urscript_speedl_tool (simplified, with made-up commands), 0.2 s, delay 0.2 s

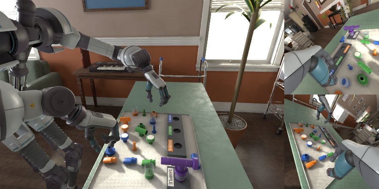R -145 423 469, 0 100 1, 89 -1 45, 14, tips 21 33 153, 23 81 155, 9 54 93. L 67 431 820, 0 100 1, -79 -1 62, 49, tips 21 -23 153, 30 -92 154, 6 -93 154. Base. Camera 592, -1 43 90, 100 3 0

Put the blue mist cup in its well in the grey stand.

right: speedl(in_tool([0.000, 0.000, 0.017, 0.00, 0.00, 0.00]), a=5)
right: rq_move(230)
right: set_thumb([-0.010, -0.091, 0.026])
right: set_index([-0.022, 0.107, 0.034])
right: set_middle([0.000, 0.005, 0.014])
left: speedl(in_tool([-0.001, 0.032, 0.086, 0.02, -0.03, 0.10]), a=5)
left: rq_move(149)
left: set_thumb([0.000, 0.000, 0.000])
left: set_index([0.000, 0.000, 0.000])
left: set_middle([0.000, 0.000, 0.000])
set_base([0.000, 0.000, 0.00])
